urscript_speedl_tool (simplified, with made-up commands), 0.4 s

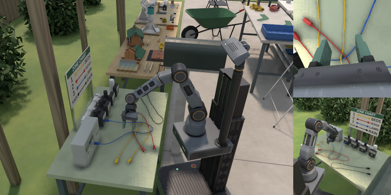R -95 1129 1328, -10 89 -45, -98 -1 21, 54. Base. Camera 2061, 1 56 83, 100 -2 0

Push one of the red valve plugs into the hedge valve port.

speedl(in_tool([0.026, -0.066, 0.041, 0.33, 0.00, -0.65]), a=5)
rq_move(110)
set_base([0.000, 0.000, 0.000])
